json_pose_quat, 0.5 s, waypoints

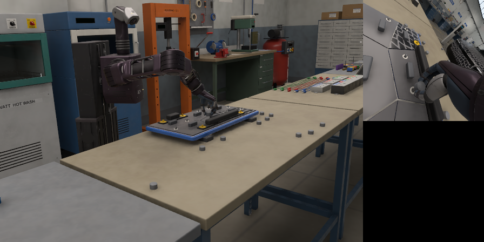R 449 1 81, 0 0 -100, 94 34 0, 18, tips 13 22 104, 20 53 105, 6 52 105, -8 34 52, -18 34 47. Base. Camera 611 -1561 468, -18 95 -26, 98 18 -3
{"arm": {"position": [0.449, 0.001, 0.081], "rotation": [0.000, 0.576, 0.817, 0.000], "gripper": 0.018, "thumb": [0.013, 0.022, 0.104], "index": [0.020, 0.053, 0.105], "middle": [0.006, 0.052, 0.105], "ring": [-0.008, 0.034, 0.052], "little": [-0.018, 0.034, 0.047]}, "base": [0.000, 0.000, 0.000]}

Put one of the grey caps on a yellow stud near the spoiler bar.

{"arm": {"position": [0.450, 0.001, 0.056], "gripper": 0.003, "thumb": [0.013, 0.027, 0.103], "index": [0.019, 0.050, 0.104], "middle": [0.005, 0.050, 0.104], "ring": [-0.008, 0.035, 0.052]}}
